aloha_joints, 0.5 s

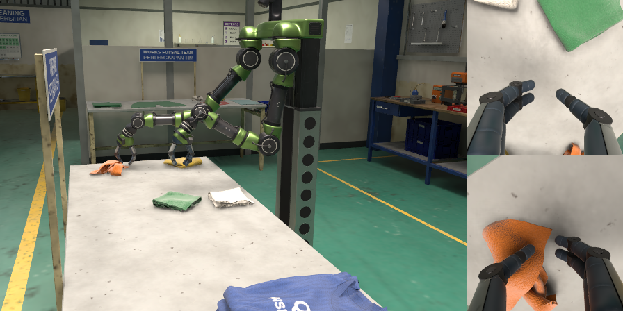R joints 9 35 55 -9 -50 -166, 732 -334 838, 1 0 -100, -94 33 -1, 30, tips 0 -24 146, 12 23 147, -12 23 146. L joints -15 3 117 -17 -78 -158, 533 136 937, 9 0 -100, 98 17 9, 32, tips 0 25 146, 12 -24 147, -12 -24 147. Torso joints 646. Base. Camera 934 2051 1441, -31 -92 -23, -95 32 1
[-0.261, 0.054, 2.043, -0.299, -1.360, -2.750, 0.26, 0.000, 0.025, 0.146, 0.012, -0.024, 0.147, -0.012, -0.024, 0.147, 0.153, 0.608, 0.959, -0.152, -0.871, -2.904, 0.24, 0.000, -0.024, 0.146, 0.012, 0.023, 0.147, -0.012, 0.023, 0.146, 0.646, 0.000, 0.000, 0.000]

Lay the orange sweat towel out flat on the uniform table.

[-0.261, 0.053, 2.043, -0.299, -1.360, -2.749, 0.25, 0.000, 0.026, 0.146, 0.012, -0.024, 0.146, -0.012, -0.024, 0.147, 0.150, 0.617, 0.950, -0.181, -0.887, -2.858, 0.24, 0.000, -0.025, 0.145, 0.012, 0.024, 0.146, -0.012, 0.023, 0.147, 0.646, 0.000, 0.000, 0.000]
